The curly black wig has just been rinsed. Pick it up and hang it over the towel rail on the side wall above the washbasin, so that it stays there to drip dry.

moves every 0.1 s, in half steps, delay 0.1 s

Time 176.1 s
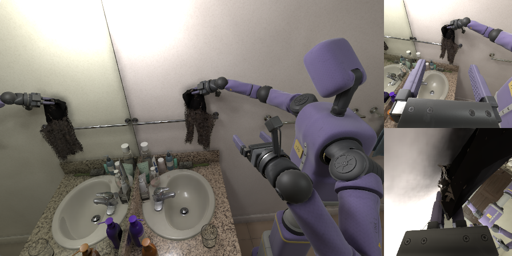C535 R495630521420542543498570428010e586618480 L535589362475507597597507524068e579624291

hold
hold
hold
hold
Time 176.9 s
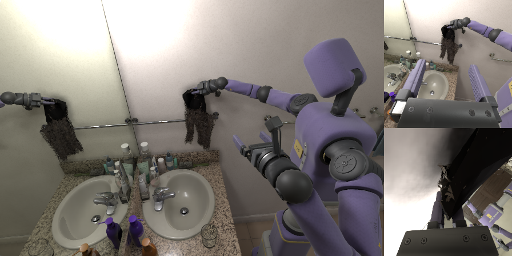C535 R495630521420542543498570428010e586618480 L535589362475507597597507524068e579624291

hold
hold
hold
hold
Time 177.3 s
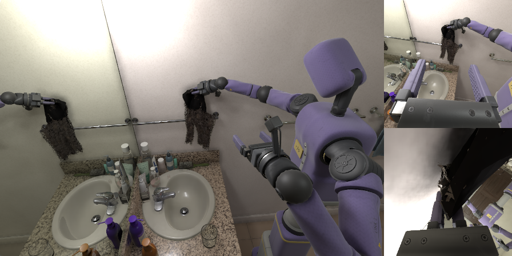C535 R495630521420542543498570428010e586618480 L535589362475507597597507524068e579624291

hold
hold
hold
hold
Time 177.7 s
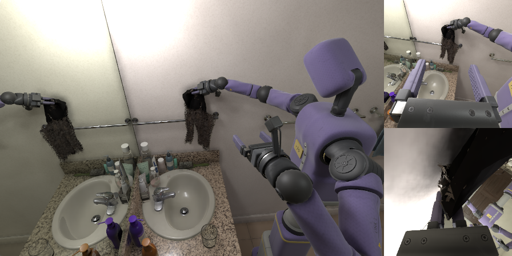C535 R495630521420542543498570428010e586618480 L535589362475507597597507524068e579624291

hold
hold
hold
hold
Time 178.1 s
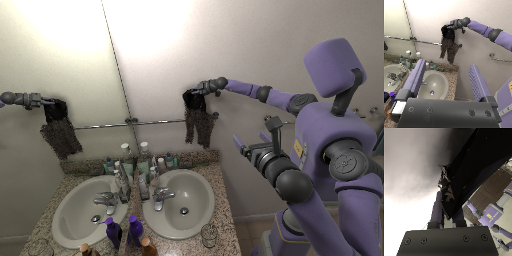C535 R495630521420542543498570428010e586618480 L535589362475507597597507524068e579624291

hold
hold
hold
hold
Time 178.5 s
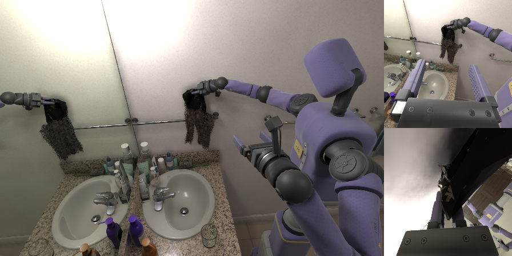C535 R495630521420542543498570428010e586618480 L535589362475507597597507524068e579624291

hold
hold
hold
hold
hold
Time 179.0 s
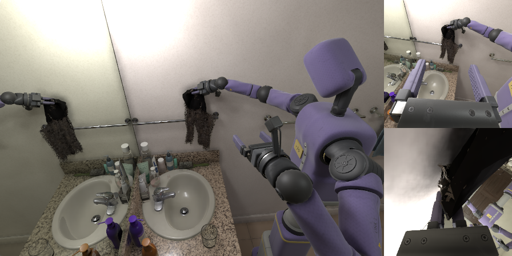C535 R495630521420542543498570428010e586618480 L535589362475507597597507524068e579624291

hold
hold
hold
R506494496500498500500
R506482496504496500500
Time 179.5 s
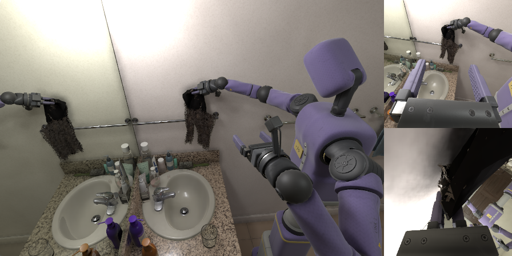C535 R495630521420542543498570428010e586618480 L535589362475507597597507524068e579624291

R506466496510492500500
R506446494518488501500
R506428494526484503500
R504420494530482503500
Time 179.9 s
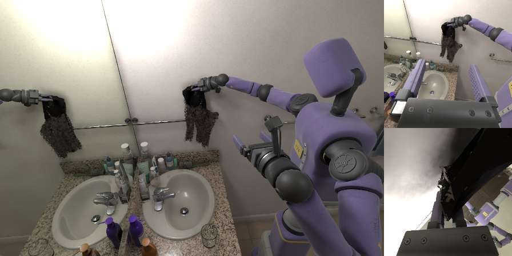C535 R496623521418539542502575434010e587616481 L535589362475507597597507524068e579624291

R504418494530482503500
R506416494530482505500
R506418494530482505500
R506416494532482504500
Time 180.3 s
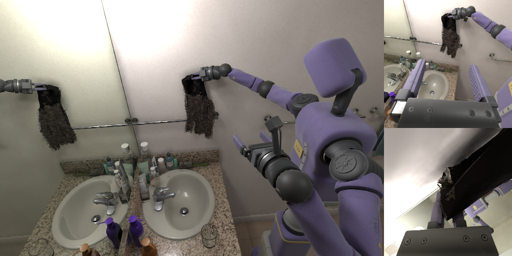C535 R496606520412528537508588453010e587612481 L535589362475507597597507524068e579624291

R506412494532484506500
R506408496532486506500
R506408496532486508500
R506410496530488509500
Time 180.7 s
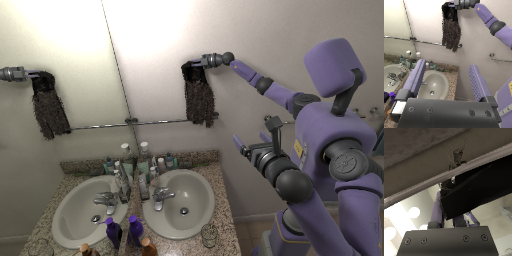C535 R496587520406517531509596475010e583607480 L535589362475507597597507524068e579624291

R506416498528490509500
R506434496522492507500
R506456494516494505500
R506478496
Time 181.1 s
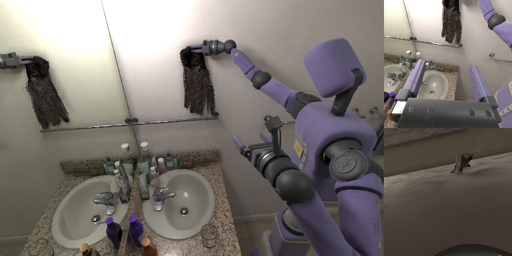C535 R496570520403506525505600495010e577598476 L535589362475507597597507524068e579624291

R506492496504500502500
hold
hold
hold
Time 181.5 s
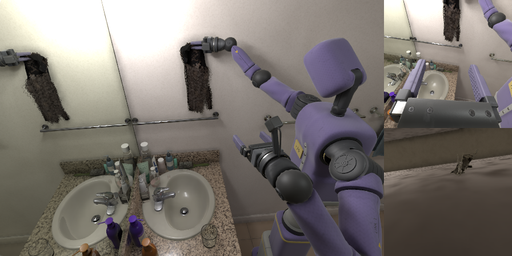C535 R496567520403504524503600499010e576596476 L535589362475507597597507524068e579624291

hold
R506500494
hold
hold
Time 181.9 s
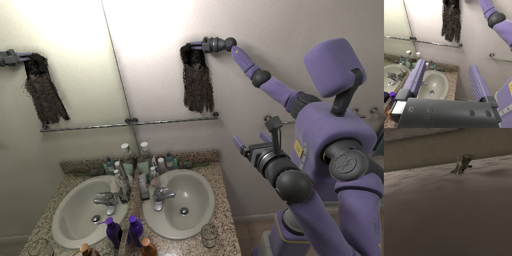C535 R496567520403504524503600499010e577597476 L535589362475507597597507524068e579624291

hold
hold
hold
hold
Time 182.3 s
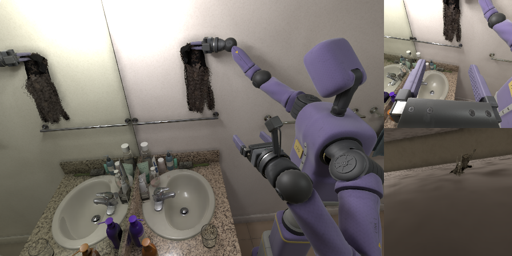C535 R497567520403504524503600499010e577597476 L535589362475507597597507524068e579624291

hold
hold
hold
hold
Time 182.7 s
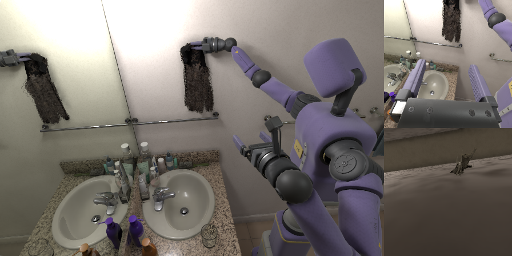C535 R497567520403504524503600499010e577597476 L535589362475507597597507524068e579624291

hold
hold
hold
hold
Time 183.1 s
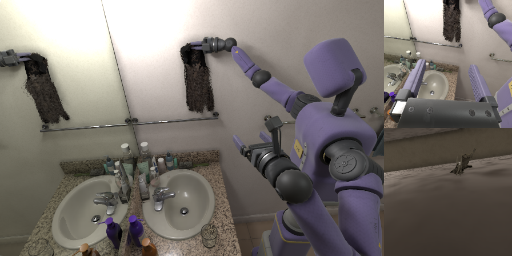C535 R497567520403504524503600499010e577597476 L535589362475507597597507524068e579624291

hold
hold
hold
hold
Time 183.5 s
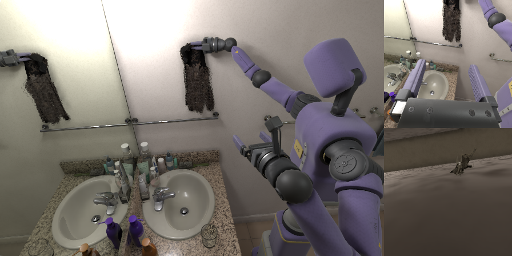C535 R497567520403504524503600499010e577597476 L535589362475507597597507524068e579624291

hold
hold
hold
hold
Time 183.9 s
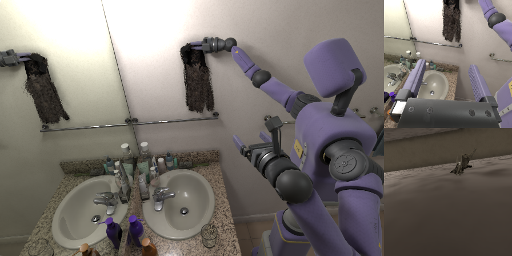C535 R497567520403504524503600499010e577597476 L535589362475507597597507524068e579624291

hold
hold
hold
hold
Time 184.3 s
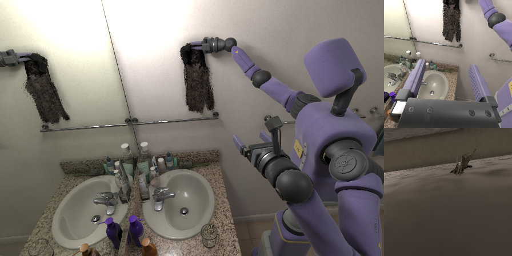C535 R497567520403504524503600499010e577597476 L535589362475507597597507524068e579624291

hold
hold
hold
hold
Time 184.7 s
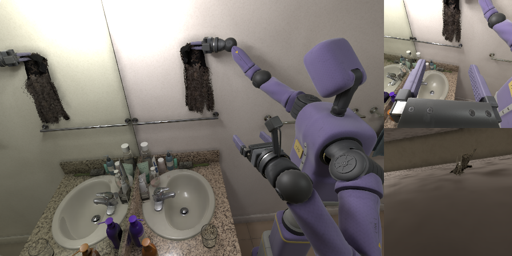C535 R497567520403504524503600499010e577597476 L535589362475507597597507524068e579624291

hold
hold
hold
hold
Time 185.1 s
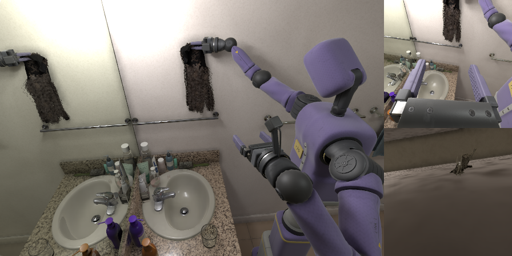C535 R497567520403504524503600499010e577597476 L535589362475507597597507524068e579624291

hold
hold
hold
hold
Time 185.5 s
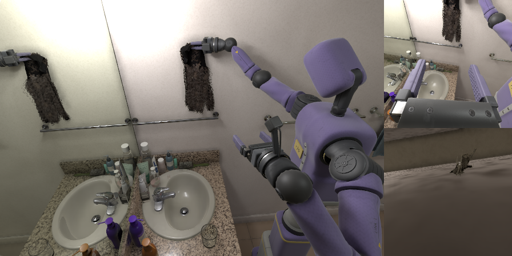C535 R497567520403504524503600499010e577597476 L535589362475507597597507524068e579624291

hold
hold
hold
hold
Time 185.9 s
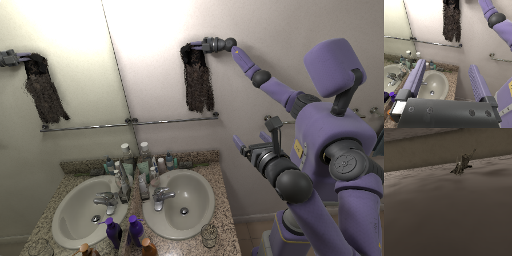C535 R497567520403504524503600499010e577597476 L535589362475507597597507524068e579624291

hold
hold
hold
hold
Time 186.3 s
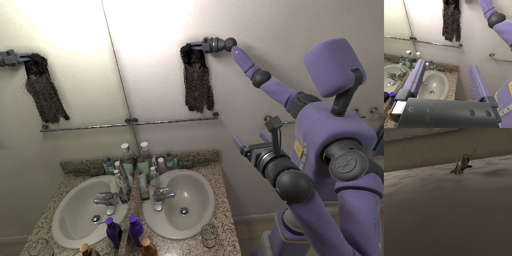C535 R497567520403504524503600499010e577597476 L535589362475507597597507524068e579624291

hold
hold
hold
hold
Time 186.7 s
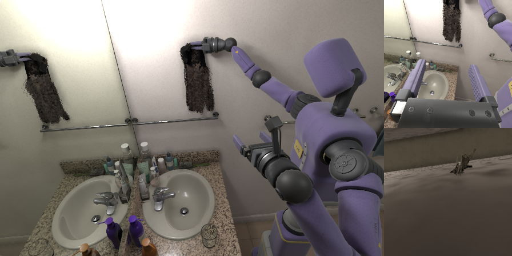C535 R497567520403504524503600499010e577597476 L535589362475507597597507524068e579624291

hold
hold
hold
hold
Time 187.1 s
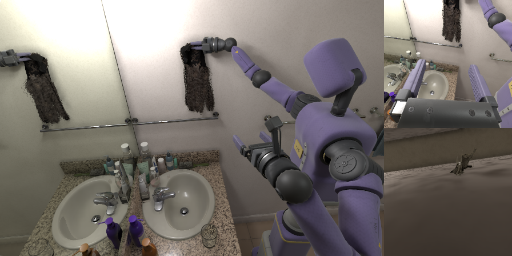C535 R497567520403504524503600499010e577597476 L535589362475507597597507524068e579624291

hold
hold
hold
hold
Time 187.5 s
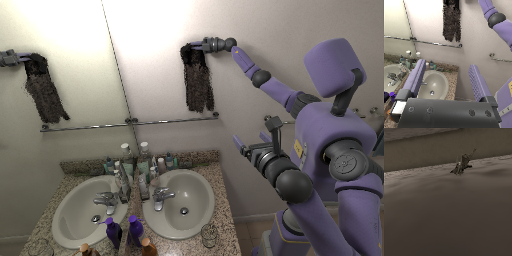C535 R497567520403504524503600499010e577597476 L535589362475507597597507524068e579624291

hold
hold
hold
R502510494500500500500
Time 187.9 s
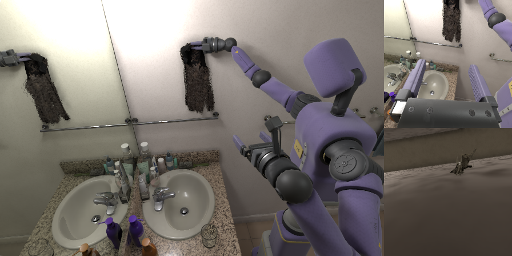C535 R497567520403504524503600499010e577597476 L535589362475507597597507524068e579624291

R500526494500500498500
R498538494500500496500
R496546494500500496500
R496552494500500494500
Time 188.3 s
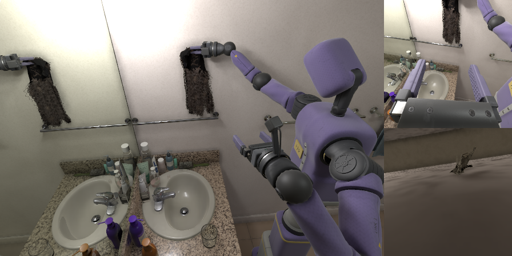C535 R495574520403506524505600498010e578600477 L535589362475507597597507524068e579624291

R498554494500500492500
R502562494498502490500
R504570496497502488500
R504572496497502486500
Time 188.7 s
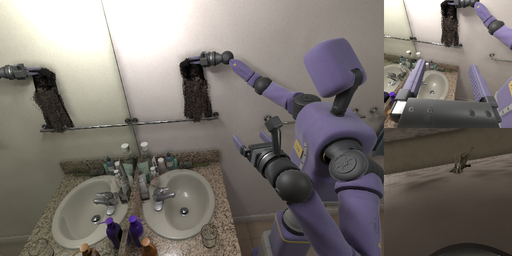C535 R494588520404512525511599496010e581606479 L535589362475507597597507524068e579624291

R504572496495502486500
R504572496495502488500
R504572496495504488500
R504572496493506488500
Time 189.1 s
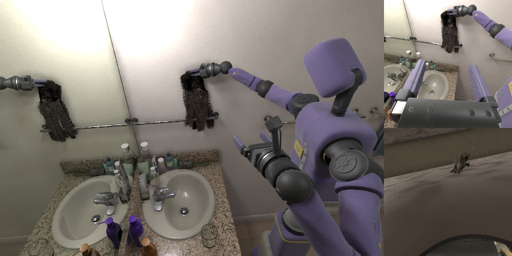C535 R494604520406521527520598493010e585611481 L535589362475507597597507524068e579624291

R506572496493506488500
R506572496493506488500
R506572496493506488500
R506572496494506490500
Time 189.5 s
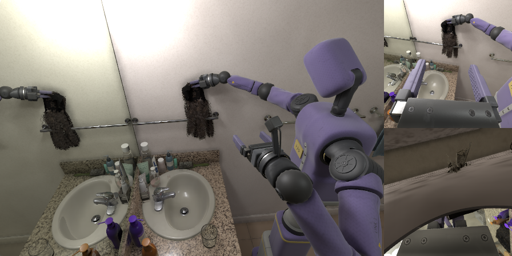C535 R494621520409531529528595487010e587615481 L535589362475507597597507524068e579624291

R506570496494506490500
R506570496491506488500
R506572496491506488500
R506572496494506490500
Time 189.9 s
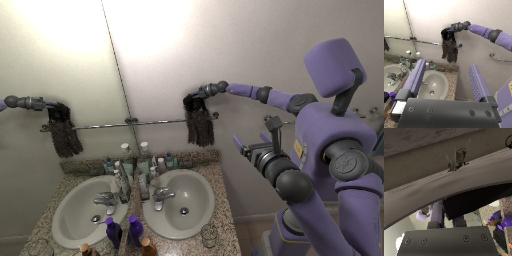C535 R494637520413539531534592480010e586619480 L535589362475507597597507524068e579624291

R506566496494506490500
R506552496496506490500
R506536496498504494500
R504518494498502498500
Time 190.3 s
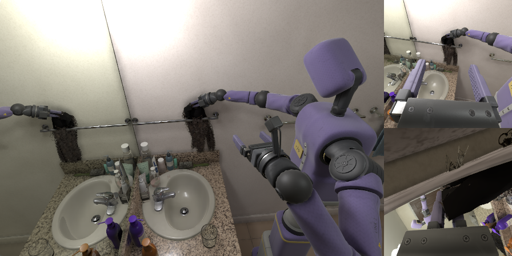C535 R494651520418546533539588475010e584623478 L535589362475507597597507524068e579624291

hold
R506496496500500498500
R506496496
hold
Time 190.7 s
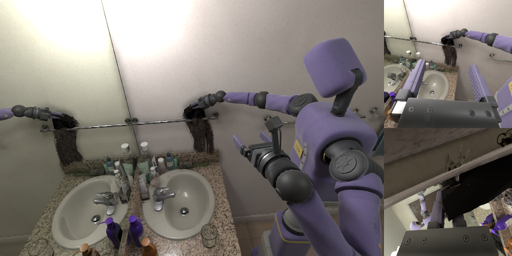C535 R494653520418547533540588474010e583624477 L535589362475507597597507524068e579624291

hold
hold
R504496496
R504494496
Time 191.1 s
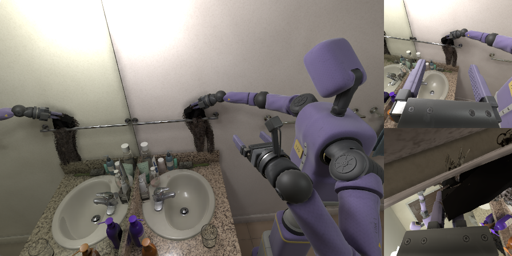C535 R494653520418547533540588474010e583624477 L535589362475507597597507524068e579624291

hold
hold
hold
hold
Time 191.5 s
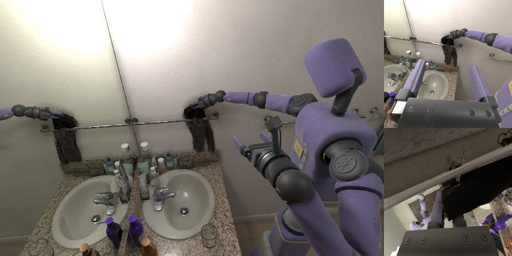C535 R494652520418547533540588474010e583624477 L535589362475507597597507524068e579624291

hold
hold
hold
hold
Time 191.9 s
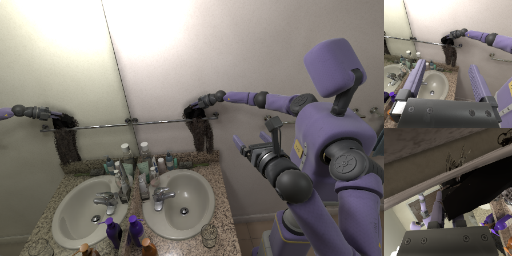C535 R494652520418547533540588474010e583624477 L535589362475507597597507524068e579624291

hold
hold
hold
hold
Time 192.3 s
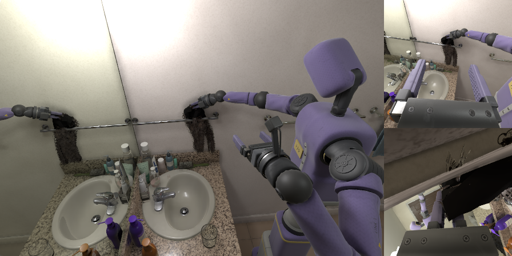C535 R494652520418547533540588474010e583624477 L535589362475507597597507524068e579624291

hold
hold
hold
hold
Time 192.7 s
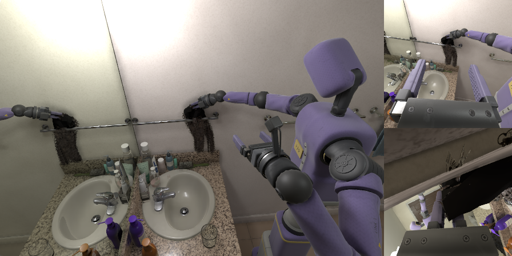C535 R494652520418547533540588474010e583624477 L535589362475507597597507524068e579624291

hold
hold
hold
hold
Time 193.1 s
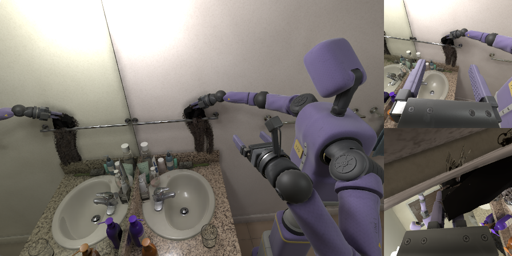C535 R494652520418547533540588474010e583624477 L535589362475507597597507524068e579624291

hold
hold
hold
hold
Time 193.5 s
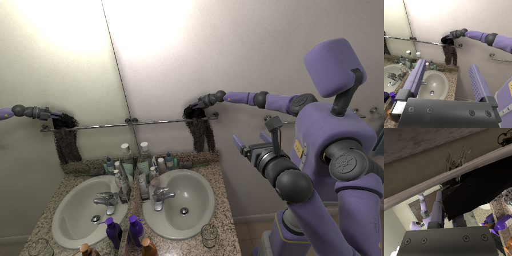C535 R494652520418547533540588474010e583624477 L535589362475507597597507524068e579624291

hold
hold
hold
hold
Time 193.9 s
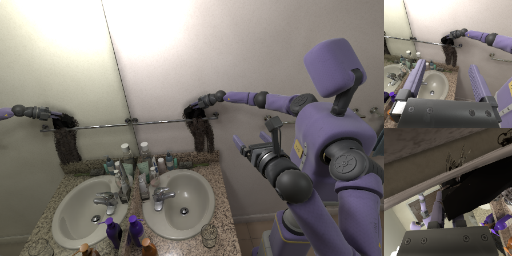C535 R494652520418547533540588474010e583624477 L535589362475507597597507524068e579624291

hold
hold
hold
hold
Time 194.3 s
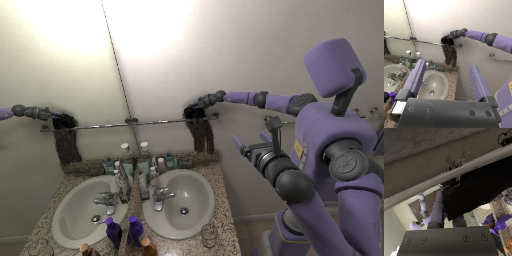C535 R494652520418547533540588474010e583624477 L535589362475507597597507524068e579624291

hold
hold
hold
hold
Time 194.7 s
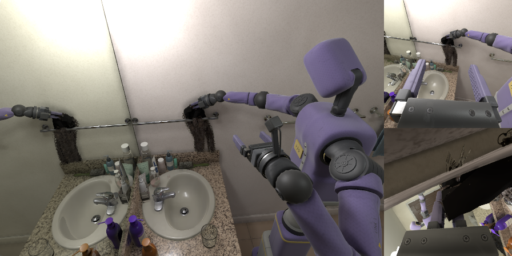C535 R494652520418547533540588474010e583624477 L535589362475507597597507524068e579624291

hold
hold
hold
hold
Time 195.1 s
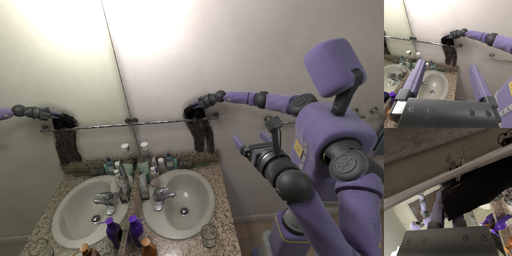C535 R494652520418547533540588474010e583624477 L535589362475507597597507524068e579624291

hold
hold
hold
hold
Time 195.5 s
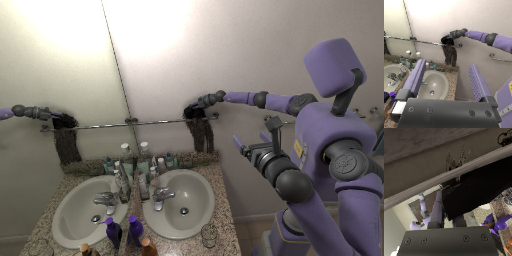C535 R494652520418547533540588474010e583624477 L535589362475507597597507524068e579624291

hold
hold
hold
hold
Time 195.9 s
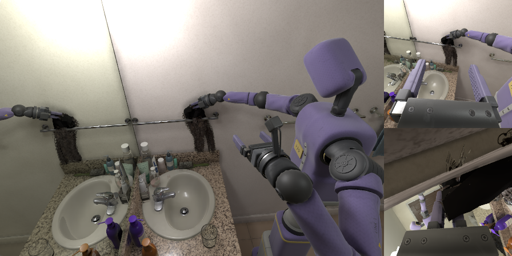C535 R494652520418547533540588474010e583624477 L535589362475507597597507524068e579624291

hold
hold
hold
hold
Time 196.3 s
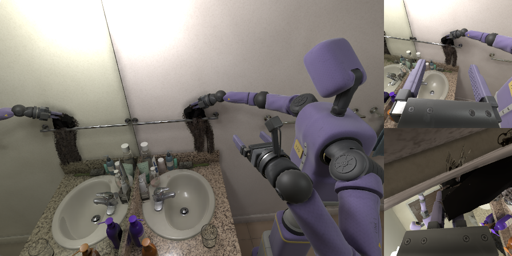C535 R494652520418547533540588474010e583624477 L535589362475507597597507524068e579624291

hold
hold
hold
hold
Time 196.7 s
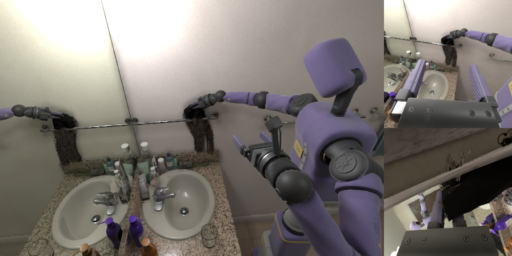C535 R494652520418547533540588474010e583624477 L535589362475507597597507524068e579624291

hold
hold
hold
hold
